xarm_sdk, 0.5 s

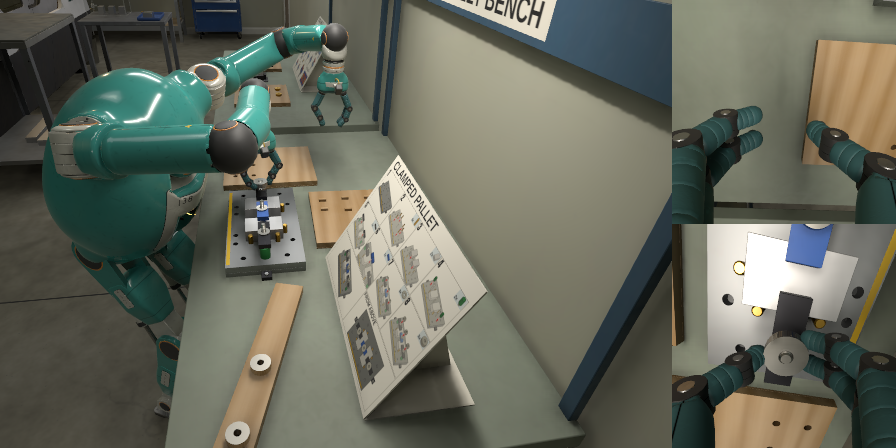R 306 72 91, 0 0 -100, -76 -65 0, 27, tips 0 -22 145, 12 21 146, -12 22 146. L 418 345 176, -1 0 -100, -90 -44 1, 36, tips 0 28 146, 12 -26 146, -12 -26 147. Base. Camera 769 -869 663, -21 80 -56, 96 28 3
right.set_servo_cartesian([306.2, 71.5, 91.0, -180.0, 0.3, -49.8])
right.set_gripper_position(179)
right.move_thumb(0.0, -22.1, 144.9)
right.move_index(11.5, 21.2, 146.1)
right.move_middle(-11.5, 21.8, 146.2)
left.set_servo_cartesian([417.8, 344.9, 176.0, 179.5, 0.2, -63.6])
left.set_gripper_position(243)
left.move_thumb(0.0, 27.6, 146.1)
left.move_index(11.5, -25.7, 146.3)
left.move_middle(-11.5, -25.6, 146.9)
base.move(0.0, 0.0, 0.0)

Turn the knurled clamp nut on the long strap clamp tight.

right.set_servo_cartesian([307.5, 69.3, 91.7, -180.3, 0.4, -116.0])
right.set_gripper_position(80)
right.move_thumb(0.0, -4.4, 138.1)
right.move_index(11.5, 7.1, 141.5)
right.move_middle(-11.5, 6.1, 141.3)
left.set_servo_cartesian([418.1, 344.9, 175.9, 179.5, 0.2, -63.6])
left.set_gripper_position(248)
left.move_thumb(0.0, 27.7, 146.0)
left.move_index(11.5, -25.8, 146.3)
left.move_middle(-11.5, -25.7, 146.9)
base.move(0.0, -0.1, 0.0)
